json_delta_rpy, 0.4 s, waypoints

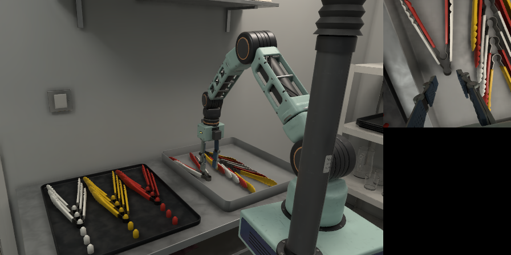R 585 18 77, 0 0 -100, 19 -98 0, 50. Base. Camera -447 525 614, 88 -36 -31, -37 -93 3

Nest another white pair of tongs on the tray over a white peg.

{"arm": {"position": {"x": -0.1, "y": -1.6, "z": -48.3}}, "base": {"forward": -0.1, "left": 0.0, "turn_left": 0.0}}
